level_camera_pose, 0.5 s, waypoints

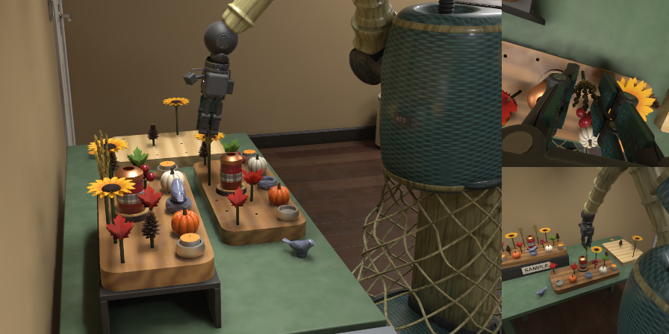R -115 534 1722, -17 99 -3, -23 -1 97, 27. Camera 746, 0 35 94, 100 0 0
R471634680483599497477499597027

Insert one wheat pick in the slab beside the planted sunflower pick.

R471638681482598496477500597048
